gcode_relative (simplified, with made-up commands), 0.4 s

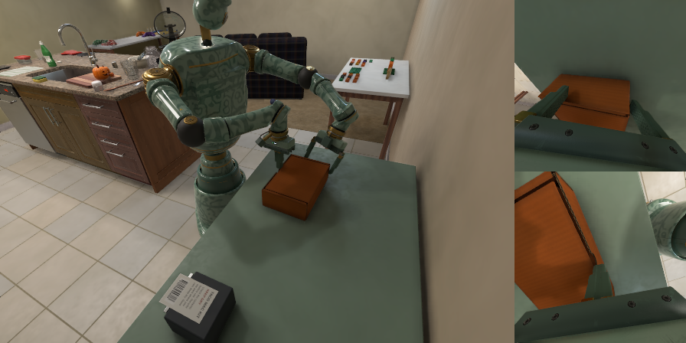R 498 -53 88, 5 0 -100, -100 -7 -5, 0. L 594 79 66, -18 -42 -89, 98 -7 -17, 110. Base. Camera 974 -657 638, -56 57 -60, 73 68 -5

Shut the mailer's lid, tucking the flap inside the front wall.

T1 G91 G1 X1.5 Y-10.0 Z45.6 A0.5 B-0.8 C-0.4 S15.0
T2 G91 G1 X2.4 Y2.5 Z32.7 A0.3 B-0.6 C-0.3 S98.0
